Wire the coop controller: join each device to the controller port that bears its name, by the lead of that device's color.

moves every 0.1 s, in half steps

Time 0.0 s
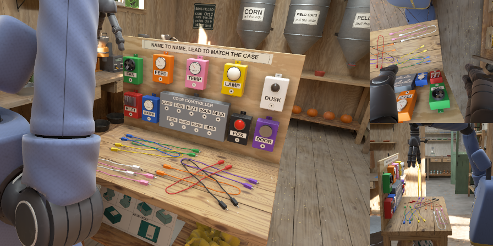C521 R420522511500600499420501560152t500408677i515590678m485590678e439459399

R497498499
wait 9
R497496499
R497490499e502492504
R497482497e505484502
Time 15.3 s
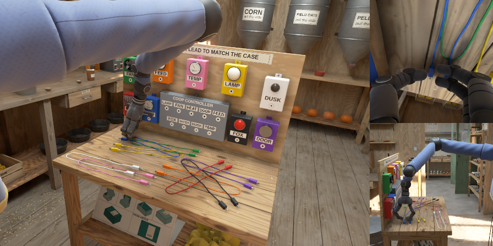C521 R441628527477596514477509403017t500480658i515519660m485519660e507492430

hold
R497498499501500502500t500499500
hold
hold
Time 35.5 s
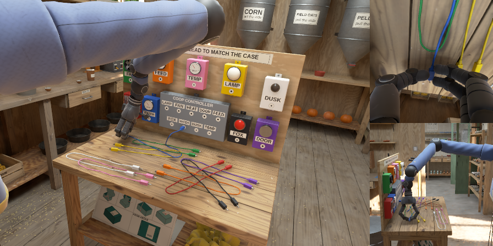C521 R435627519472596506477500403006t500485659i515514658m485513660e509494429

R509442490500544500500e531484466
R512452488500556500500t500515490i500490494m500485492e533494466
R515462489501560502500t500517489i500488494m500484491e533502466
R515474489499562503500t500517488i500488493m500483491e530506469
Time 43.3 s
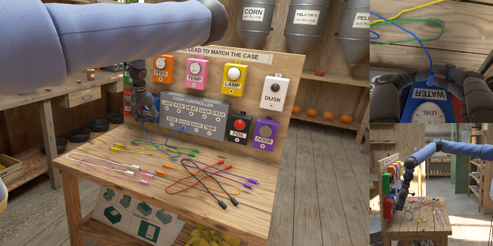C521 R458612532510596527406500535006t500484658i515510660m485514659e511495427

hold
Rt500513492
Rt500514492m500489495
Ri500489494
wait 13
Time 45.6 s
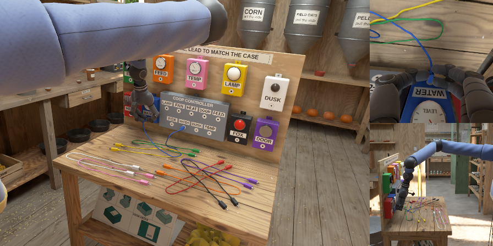C521 R458611533510596527406500535005t500485659i515510660m485513659e511495427

R506498517t500519487i500484491
hold
R504496514
hold
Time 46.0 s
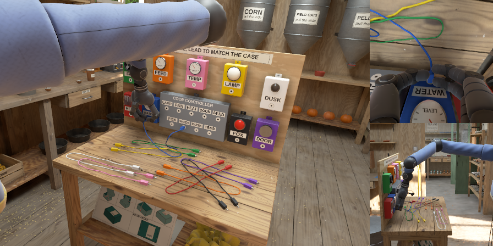C521 R458612533510596527406500535005t500485659i515510660m485513659e511495428

hold
R505496515
hold
hold
R505494515
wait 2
R501496508t500517489i500487492m500487493
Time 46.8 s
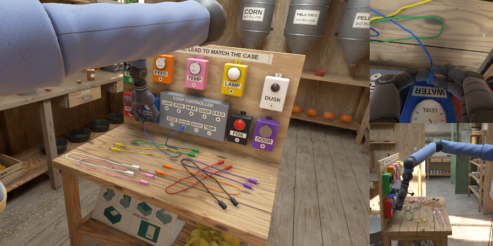C521 R458612533510596527406500535005t500485659i515510660m485513659e511495428

R498496501t500505496i500499497m500498498
R497498499t500492499i500513500m500510500
Rt500486501i500515500m500514501
Rt500484503i500518501m500516502
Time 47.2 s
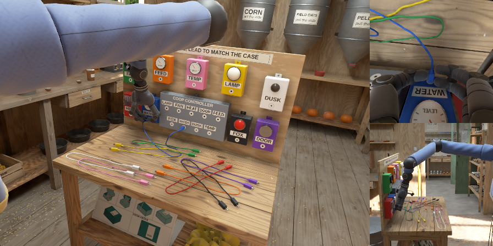C521 R458612534510596528406500535018t500479658i515519659m485520659e511495428

R497494497t500491501i500510501m500508501
R493490490t500498500i500504501
R493486479500504500500t500501499
R500482461500510500500
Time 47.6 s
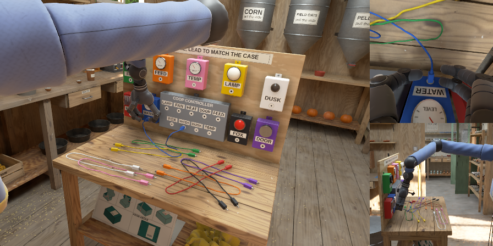C521 R458610531510596527407500536035t500470659i515528660m485528660e512494426

R510480443500518500500e522486475
R526484425498530501500e527486468
R541492411497540499500e537494460
R554500406498544501500e537488455
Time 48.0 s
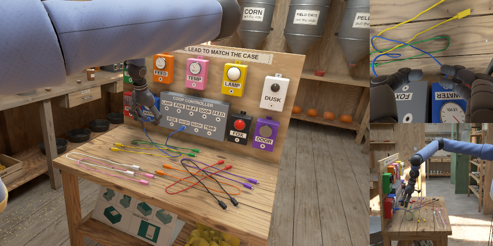C521 R464607515516596525417500555035t500471659i515528660m485528660e519491418

R562504404498548501500e532468453
R567506404497550499500e533472450
R567506404497550499500e525462454
R569506404496548502500e524468452
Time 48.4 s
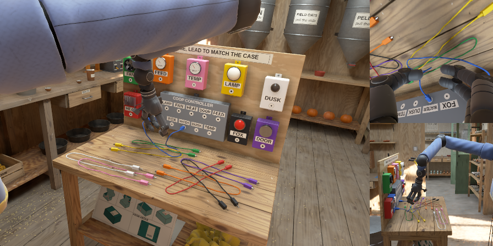C521 R479609494524596518442499582035t500471659i515528660m485528660e526483407

R569506404496550502500e536488442
R569508404498550501500e534494443
R570506405497548499500e526474445
R569506404497548499500e527482442
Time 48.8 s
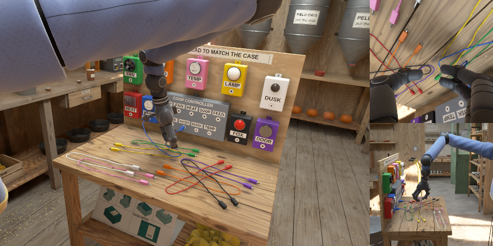C521 R495611473527596508476499597035t500471659i515528660m485528660e533478394

R567506404497550499500e536504434
R569508404498550501500e538514428
R570508405498548501500e539516421
R570506405498548501500e539518415
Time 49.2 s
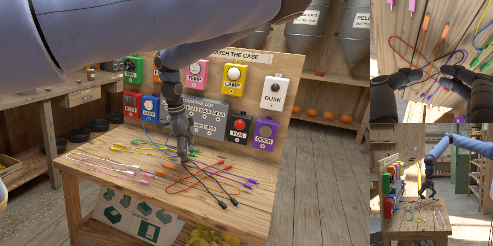C521 R511613451528596497514499599035t500471659i515528660m485528660e542479377

R570506405497550499500e536520414
R568506406497548499500e532520414
R568508406497548499500e531522407
R568512406500550500500e525522408
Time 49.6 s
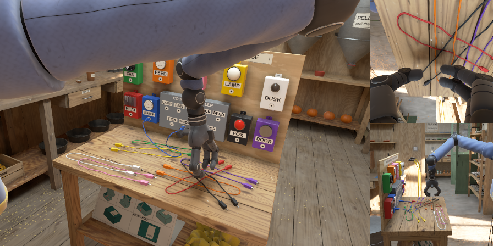C521 R527615430524596487550500587035t500471659i515528660m485528660e549483356

R567520409500548500500
R554530425497540499500
R537538446497530499500
R520538471499520498500
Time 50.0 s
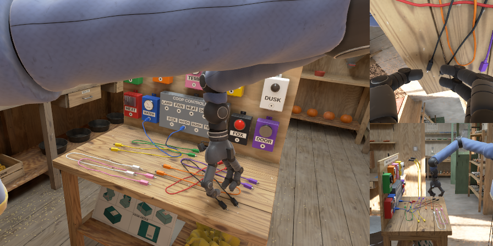C521 R540622413518596479574501567035t500471659i515528660m485528660e553489340

R507530490499510498500
R498516496499504498500
hold
hold
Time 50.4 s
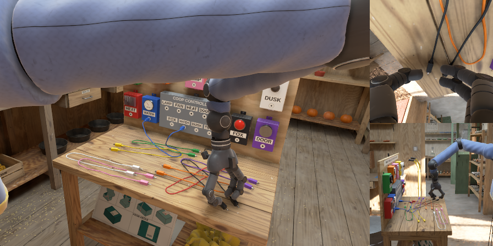C521 R541627411518596478578500563035t500471659i515528660m485528660e553492340

hold
hold
hold
R496496502
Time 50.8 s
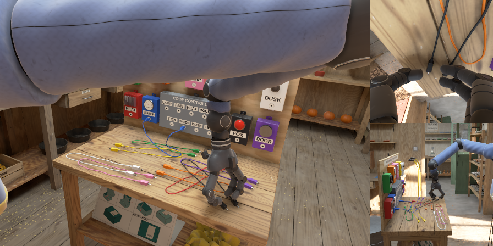C521 R541627411518596478577500563035t500471659i515528660m485528660e553492340

hold
hold
hold
R486502504501500502500e500500504
R477506508
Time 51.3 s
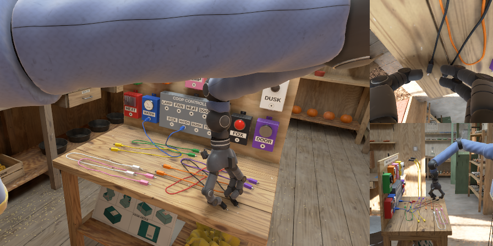C521 R540627412517596479577500563035t500471659i515528660m485528660e553492341

R483504506
hold
hold
hold
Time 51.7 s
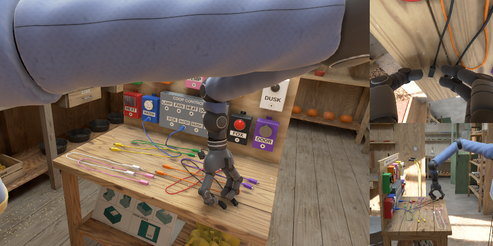C521 R538628413517596479577501563035t500471659i515528660m485528660e553492342

hold
R496502500t500504500i500495500m500496500
R496510500502500499500t500505500m500495500
R497514499i500495500m500495500
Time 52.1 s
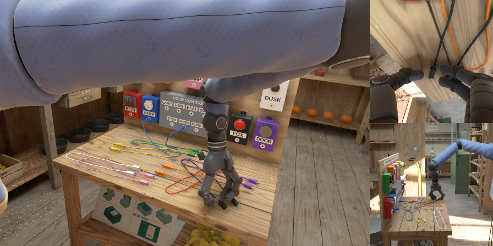C521 R538629413517596479577500563031t500473659i515526660m485526660e553493342

R497514497t500503500i500495500m500495500
R497510499t500502500i500495500m500495500
R498506501t500503500i500495500m500495500
Rt500503500i500496501m500495500
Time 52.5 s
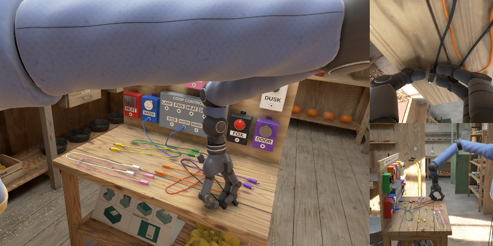C521 R538632413517596480577500563020t500477659i515519659m485520660e553494343

R497502497t500504500i500496501m500495500
Rt500504500m500495500
Rt500504499i500497501m500495500
Rt500504499i500497501m500495500
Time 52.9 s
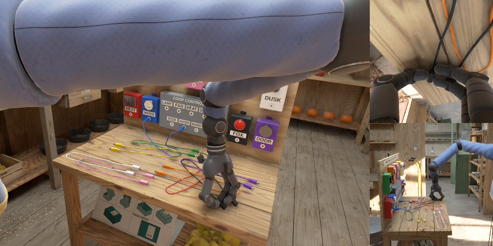C521 R538632413517596480577499563012t500481659i515515659m485515660e553494343

Rt500504499i500497501m500495500
Rt500499500i500497501m500500501
Rt500503498i500499500m500498499
Rt500511494i500493497m500491495
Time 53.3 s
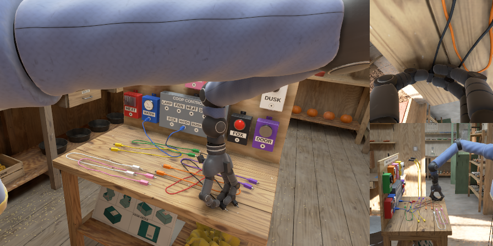C521 R538632413517596480577499563008t500482659i515513659m485512660e553494343

Rt500518490i500488494m500486492
Rt500519488i500486493m500484491
Rt500519488
R498502496498502501500i500487493m500483491
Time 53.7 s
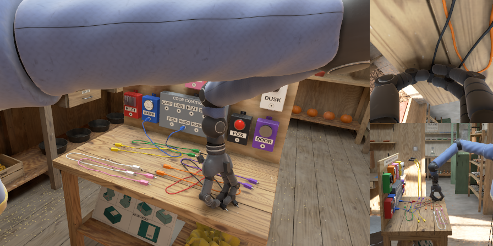C521 R538632413518596480577499563005t500484658i515511658m485512660e553494343

hold
hold
hold
hold
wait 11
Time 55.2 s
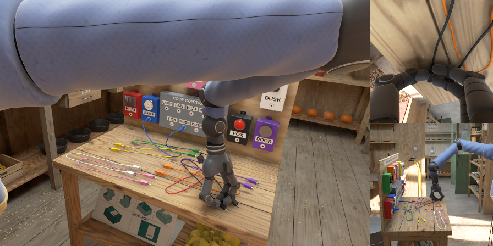C521 R538632413518596479578499563005t500484659i515510658m485512660e553494343

R499488498500498500500
R496472502500494500500
R489452516499484503500t500518488i500488493m500483491e496476502
R481438535499472503500t500515491i500490495m500485493e493464514
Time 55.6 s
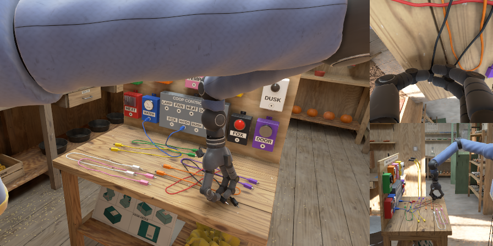C521 R537627414518596480574500568005t500485659i515510659m485513661e553491343

R463440565502454504500i500491495m500486493e488462536
R448452589502440504500
R439466604502434504500t500516490i500490494m500485492
R434478608502432504500t500518489i500488494m500483491e478482582
